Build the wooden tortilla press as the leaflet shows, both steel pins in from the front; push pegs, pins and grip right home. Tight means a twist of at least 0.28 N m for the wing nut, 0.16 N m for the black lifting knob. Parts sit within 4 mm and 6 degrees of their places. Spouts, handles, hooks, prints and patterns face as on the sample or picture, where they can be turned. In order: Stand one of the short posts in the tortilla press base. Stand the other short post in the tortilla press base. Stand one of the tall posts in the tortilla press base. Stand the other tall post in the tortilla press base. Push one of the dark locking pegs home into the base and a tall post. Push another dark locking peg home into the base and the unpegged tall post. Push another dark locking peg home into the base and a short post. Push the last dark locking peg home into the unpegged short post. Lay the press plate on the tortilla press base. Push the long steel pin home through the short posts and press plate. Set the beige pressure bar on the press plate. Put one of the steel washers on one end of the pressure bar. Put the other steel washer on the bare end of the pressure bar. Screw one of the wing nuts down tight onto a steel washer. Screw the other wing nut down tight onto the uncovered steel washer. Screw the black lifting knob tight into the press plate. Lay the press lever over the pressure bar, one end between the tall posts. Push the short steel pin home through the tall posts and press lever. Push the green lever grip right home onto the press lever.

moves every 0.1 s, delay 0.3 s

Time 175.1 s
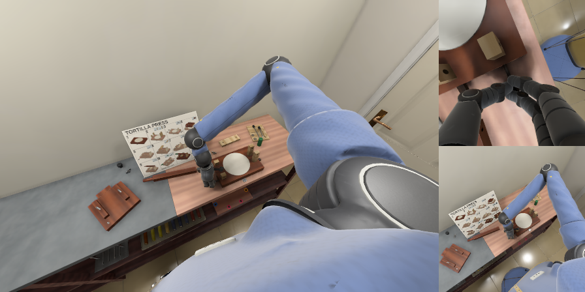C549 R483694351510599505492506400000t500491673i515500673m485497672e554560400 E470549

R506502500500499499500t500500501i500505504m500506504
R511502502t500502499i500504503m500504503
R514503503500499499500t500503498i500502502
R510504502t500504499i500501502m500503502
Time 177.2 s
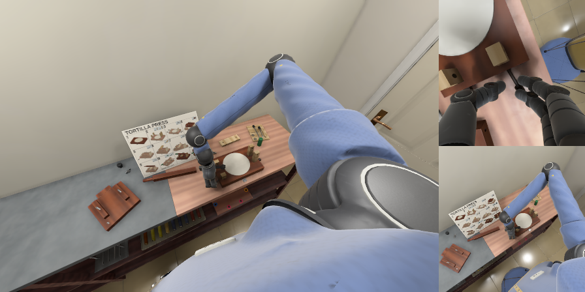C549 R486692352511599505493506400022t500476676i515521678m485520677e557558399 E470549

R500484499m500493499
R499490499m500493499
hold
hold
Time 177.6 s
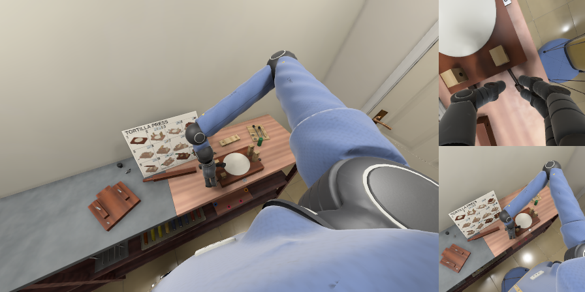C549 R486687352511599505494506400026t500476676i515522678m485527679e558556399 E470549

hold
R500499498
R498499497500498500500
R493501496499493501500
R486503495497486502500
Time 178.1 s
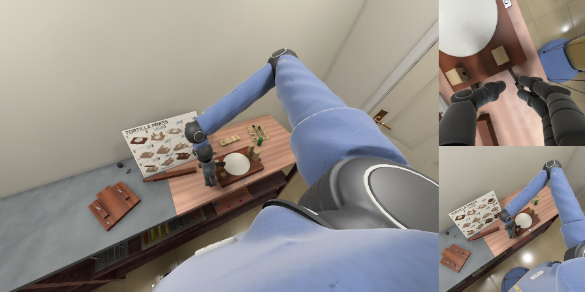C549 R486685352511599505494506400023t500477676i515522678m485522678e558554399 E470549

R480505493496480504500e498504499
R477507491496476505500
R477510491497476505500
R482513493497481505500
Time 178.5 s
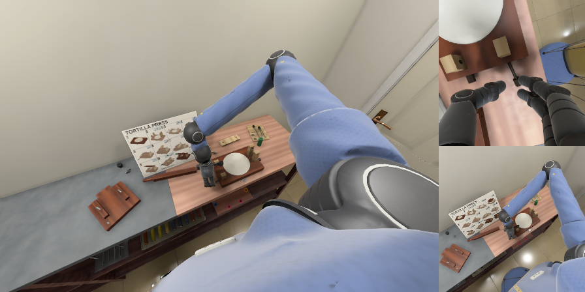C549 R483686351509600504505503400023t500477676i515522678m485522678e557555399 E470549

R491515496498490503500
R497514498
R499508498
hold
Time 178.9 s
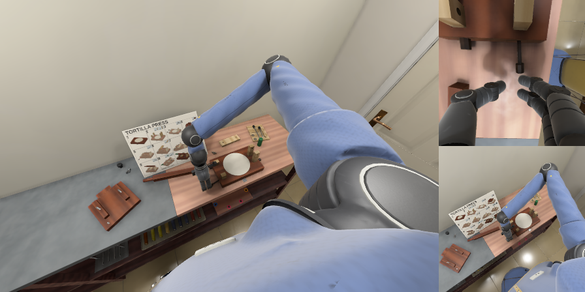C549 R473693348501600500540500408023t500477676i515522678m485522678e554559400 E470549

R500498499
hold
R501498499
R504498501500499500500
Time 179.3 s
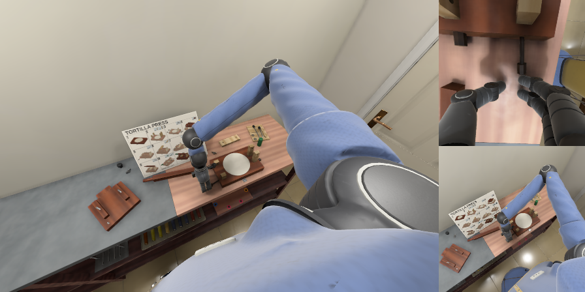C549 R473696348500600500540500408023t500477676i515522678m485522678e554563399 E470549

R506498503
R507498505e513495500
R508499507501500500500
R511499508i500496499
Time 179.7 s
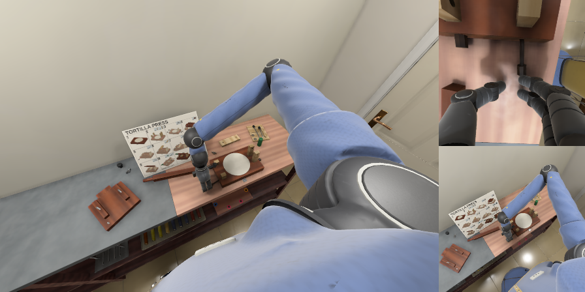C549 R474695348500600500541500409023t500477676i515523678m485522678e556562399 E470549

R514500509i500494499
R517500509i500492498
R519500508i500490498
R522502509i500488497
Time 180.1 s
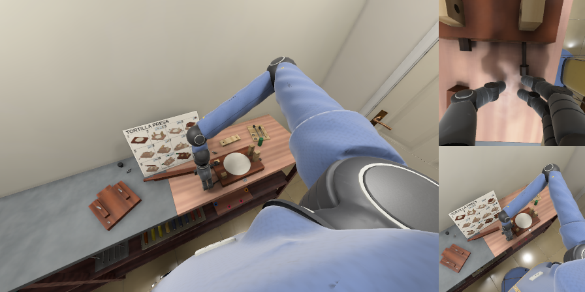C549 R476694351499600500539500408026t500477676i515528679m485522678e560561400 E470549

R524503511i500486497
R528505511i500485497
R502500500500500500500t500499500i500485496m500501500 B500500500
R502500500i500484495
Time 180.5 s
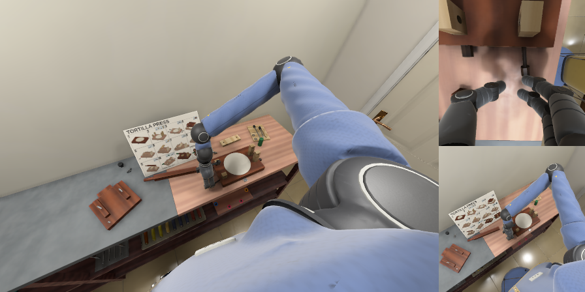C549 R478693353497600499537500407026t500477676i515529679m485522678e567560399 E470549

Ri500491497
Ri500499499
hold
R504499500i500499499
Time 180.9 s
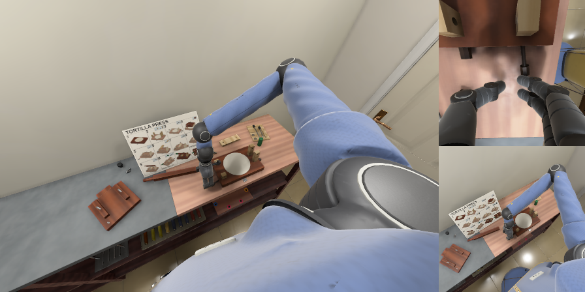C549 R476693352494600497533499406023t500476676i515520678m485523678e569561398 E470549

R503499499i500500499
R502499499i500501500
R501499499
R500499498
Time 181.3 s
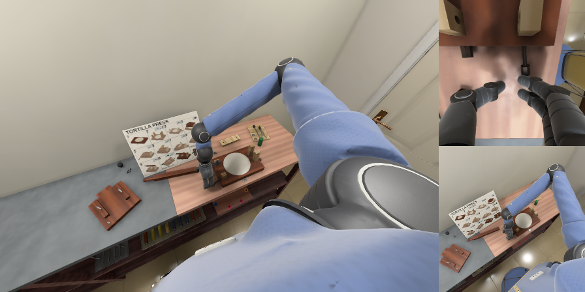C549 R476693352495600498535500406023t500476676i515520677m485523678e568561398 E470549

R499499498i500501501
R499499498t500501500i500500501m500499500
R496500496t500503499i500499500m500497499e495499501
R494501494t500508498i500496499m500493498e491499501
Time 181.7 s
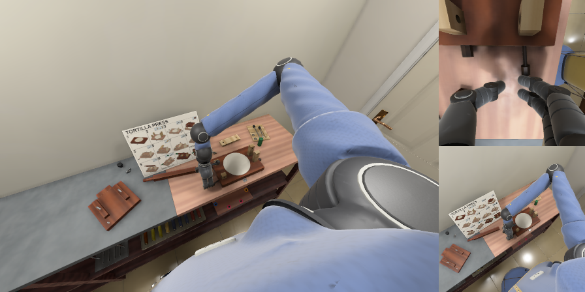C549 R476693352496600498536500407024t500476676i515521677m485523678e566561398 E470549

R495503493501498498500t500500501i500501500m500499500e488502502
R499506494502496497500t500498501i500502501
R501506495502496497500m500503501
R502505496501497498500
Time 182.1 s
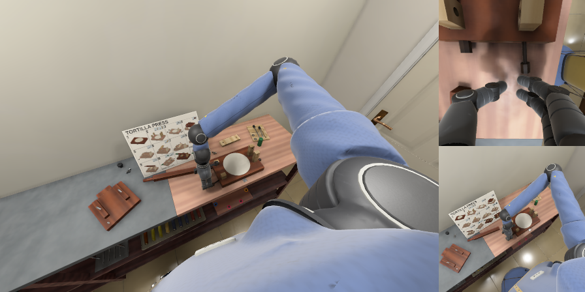C549 R474694350497600498537500407016t500480675i515519677m485519677e562561398 E470549

R503503498
R504500499
R503499500
R500498502
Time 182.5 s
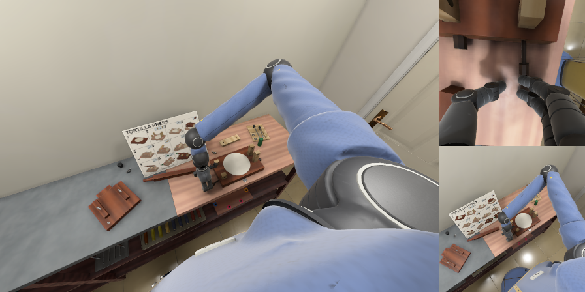C549 R475697349500600500542500409021t500477676i515521678m485521678e557563399 E470549

R499496502
R499496502
R499496502i500499499
R499495503i500498499
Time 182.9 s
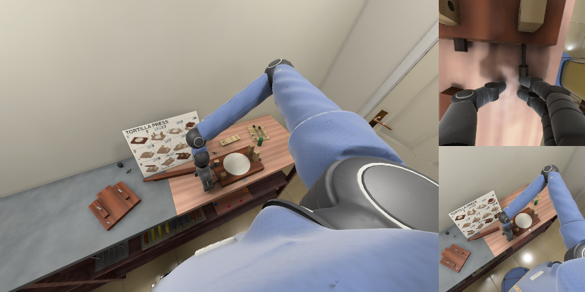C549 R475697350500600500542500409022t500477676i515523679m485521678e558563399 E470549

R499495503
R499496502i500496499
R500497501
Ri500495498
